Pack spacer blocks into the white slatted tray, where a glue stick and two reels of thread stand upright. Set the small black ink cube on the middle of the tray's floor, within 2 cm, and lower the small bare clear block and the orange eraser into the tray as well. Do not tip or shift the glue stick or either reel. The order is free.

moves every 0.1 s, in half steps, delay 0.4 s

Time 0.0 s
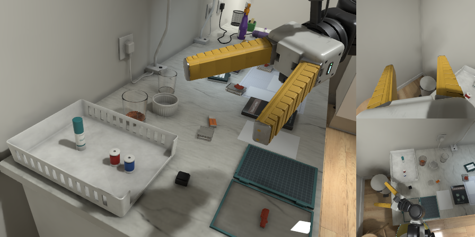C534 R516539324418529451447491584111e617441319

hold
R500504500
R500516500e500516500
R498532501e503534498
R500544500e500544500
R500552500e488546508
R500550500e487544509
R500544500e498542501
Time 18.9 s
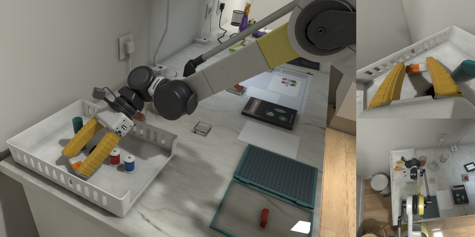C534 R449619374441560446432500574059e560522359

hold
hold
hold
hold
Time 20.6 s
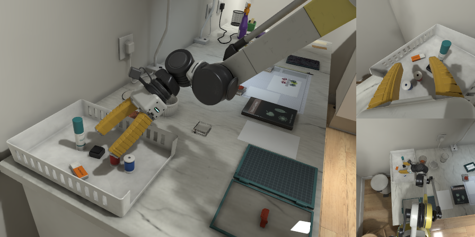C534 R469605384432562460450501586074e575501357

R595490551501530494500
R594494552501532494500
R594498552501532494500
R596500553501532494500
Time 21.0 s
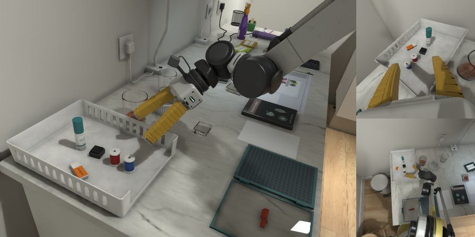C534 R492600396427565478473502596089e592487353

R594504552503530493500
R590510555503530493500
R581518551501528494500
R570526546501528494500
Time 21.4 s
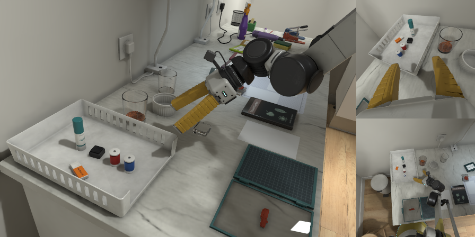C534 R513598407426567496496502600089e603481351

R548532538502520496500
R527534530502514496500
R514532520
R502522506501504497500
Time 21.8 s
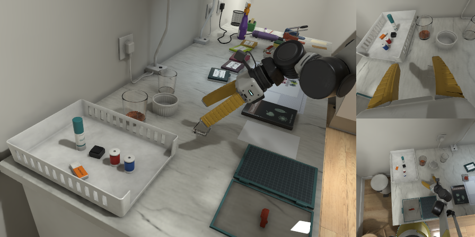C534 R532601418429569512518501598089e609480352

R497510502
hold
hold
hold
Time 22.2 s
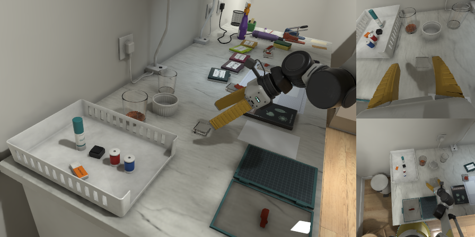C534 R538608423431570519527500596089e608483357

hold
R497502509500506500500
R491504518500514500500
R486514522500520500500
R482526524500522500500
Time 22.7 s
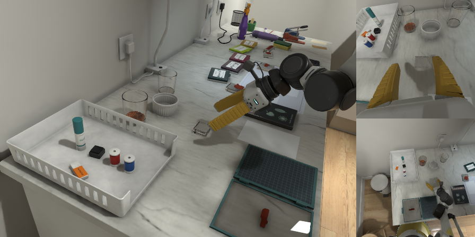C534 R538608423432571520528500596089e607483357

R479538522500518500500
R479546519500512500500
R482544512500506500500
R486536507500502500472
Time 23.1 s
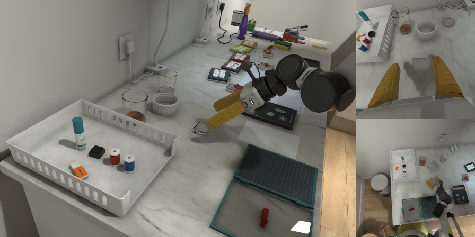C534 R536610426434571525536500593089e605484358

R489526505
R494516502
R498506501
hold
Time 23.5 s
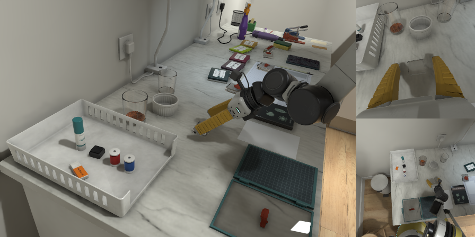C534 R532619430437570532545500589089e599491364

R500500500500500500465
hold
R500500500500500500493
hold
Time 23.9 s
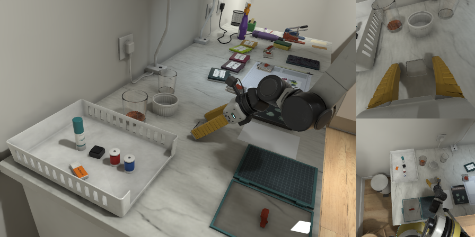C534 R530623431437570532545500589073e597494367

hold
hold
R497486499
R495470496500498500500
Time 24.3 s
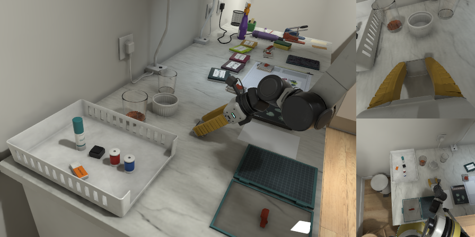C534 R530623431437570532545500589053e597494367

R489452488500492500500
R481440479501486502500
R467436462501478502500
R455440448501470502500
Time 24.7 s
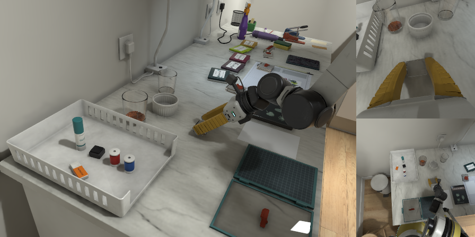C534 R530621431437571532545500589052e597493366

R448450441499464503500
R446462442499462503500
R447474444499464503500
R448480441498464501500
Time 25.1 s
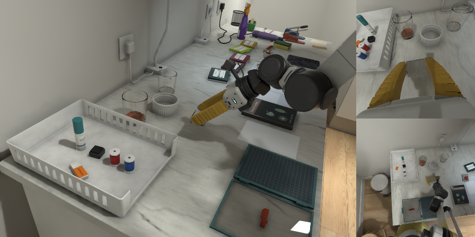C534 R523606423433571521530500595052e601484355

R449484443500464500500
R449488443500462500500
R449492443498464501500
R449494443498464501500
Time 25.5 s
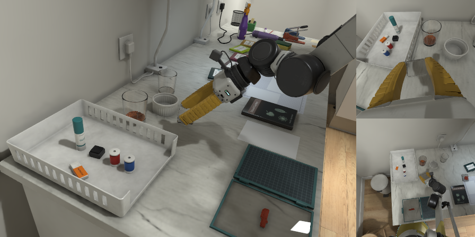C534 R513600412429571505507500600052e601482351

R449498443499464503500
R448500441499462503500
R449502443500464500500
R452502443500464500500
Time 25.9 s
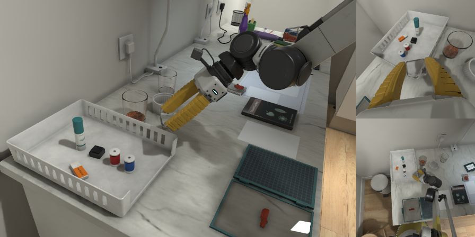C534 R500598398432571483476500597052e595483350

R451504442498464501500
R449508443498464501500
R449512443500464500500
R452514443500466500500
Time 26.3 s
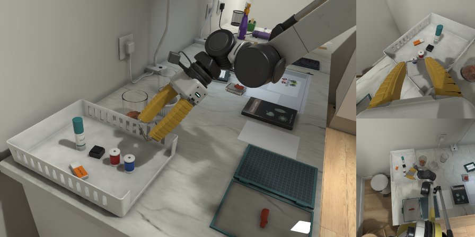C534 R489598385439571465450499587052e588488350

R455516448498468501500
R460518455498472501500
R468520464500478500500
R475522471500482500500
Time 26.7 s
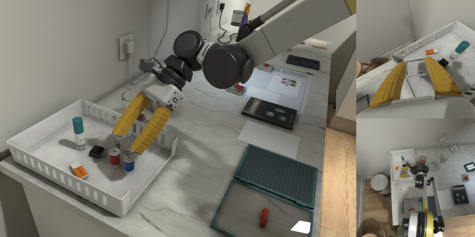C534 R477600372451571450428500570052e578494351

R485522481500488500500
R492518491500494500500
hold
R500502500
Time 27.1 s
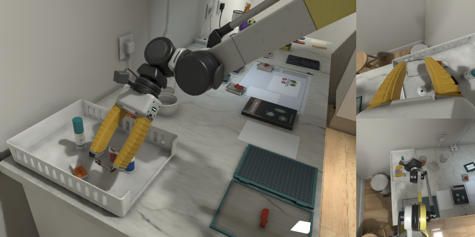C534 R470605364461571441417500556052e570502351

hold
hold
hold
R503516501
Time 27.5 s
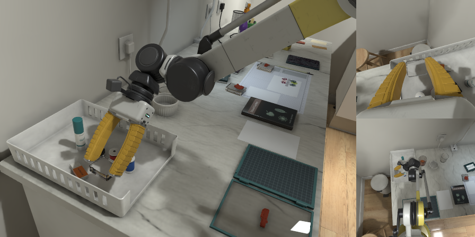C534 R469607363462571440415500553052e568504351

R503536501
R503548501
R503548501
R503540501
R501534502
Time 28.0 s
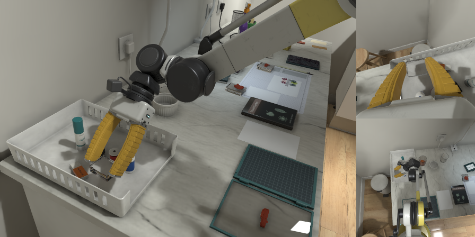C534 R469610363462571440416500554052e567506352

R500522500
R500512500500500500515
hold
hold
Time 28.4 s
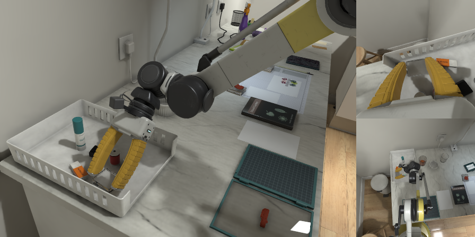C534 R470619363462571440416500554052e564511355

hold
hold
hold
hold
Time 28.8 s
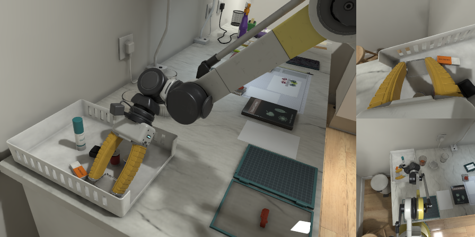C534 R470622363462571440416500554052e564512355

hold
hold
hold
R500484500
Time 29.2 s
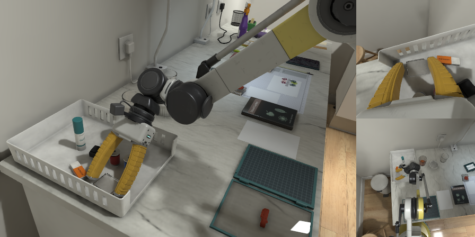C534 R470622363462571440416500554067e564512355

R501464502
R503444505
R508430512
R514422520
R519420528498500501540
R524426539498500501540
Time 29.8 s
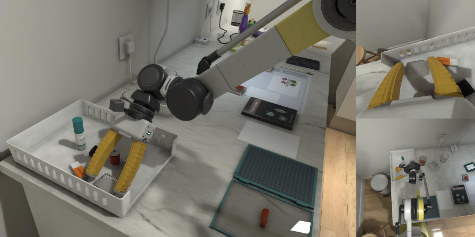C534 R470617363462571440416500554067e566508354

R528436549500500500540
R530450547500500500540
R528464544498500501535
R522476536
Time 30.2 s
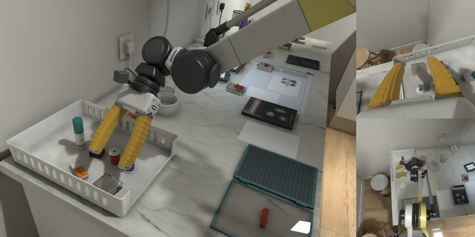C534 R473600368462571440416500553067e574499352

R516484528
R509492513
hold
hold
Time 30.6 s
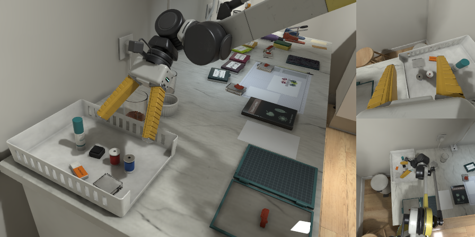C534 R480589378462570440415500553110e579496354

hold
hold
hold
hold
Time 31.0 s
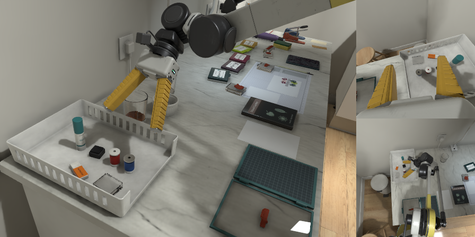C534 R481588381462570440415500553110e579496355

hold
hold
hold
hold
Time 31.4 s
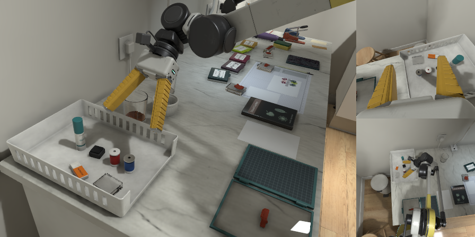C534 R481588381462570440415500553111e579496355

hold
hold
hold
hold
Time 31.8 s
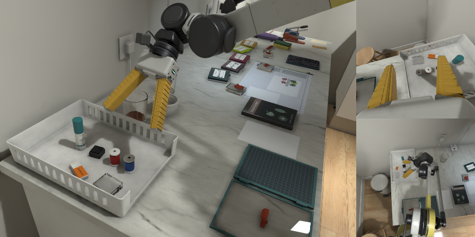C534 R481588381462570440415500553111e579496355

done
